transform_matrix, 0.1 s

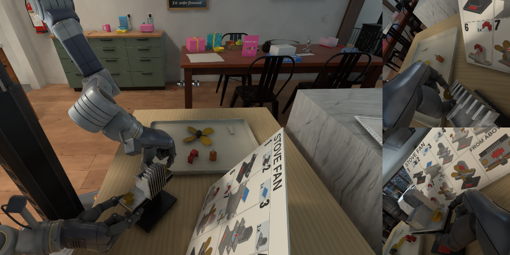R 539 -63 84, 15 97 -18, 99 -15 -1, 29, tips 14 18 124, 14 78 125, 6 45 63, -10 43 56, -22 41 51. L 558 54 114, 0 0 -100, -47 -88 0, 10, tips 15 -30 124, 15 -66 125, 7 -44 74, -10 -40 66, -21 -39 59. Base. Camera 801 -249 497, -37 74 -56, 90 44 -1
right matrix: 0.033 0.988 0.150 0.539 0.172 -0.154 0.973 -0.063 0.984 -0.006 -0.175 0.084; gripper: 0.029; thumb: 0.014 0.018 0.124; index: 0.014 0.078 0.125; middle: 0.006 0.045 0.063; ring: -0.010 0.043 0.056; little: -0.022 0.041 0.051
left matrix: 0.884 -0.468 0.000 0.558 -0.468 -0.884 0.000 0.054 0.000 0.000 -1.000 0.114; gripper: 0.010; thumb: 0.015 -0.030 0.124; index: 0.015 -0.066 0.125; middle: 0.007 -0.044 0.074; ring: -0.010 -0.040 0.066; little: -0.021 -0.039 0.059
base: 0.000 0.000 0.000

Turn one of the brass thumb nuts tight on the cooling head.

right matrix: 0.032 0.988 0.150 0.539 0.175 -0.153 0.973 -0.063 0.984 -0.005 -0.178 0.084; gripper: 0.013; thumb: 0.015 0.052 0.114; index: 0.019 0.042 0.114; middle: 0.007 0.045 0.063; ring: -0.010 0.043 0.055; little: -0.021 0.041 0.051
left matrix: 0.624 -0.781 -0.001 0.558 -0.781 -0.624 0.001 0.055 -0.001 0.000 -1.000 0.113; gripper: 0.000; thumb: 0.016 -0.045 0.119; index: 0.017 -0.052 0.120; middle: 0.007 -0.044 0.072; ring: -0.010 -0.040 0.064; little: -0.021 -0.039 0.058
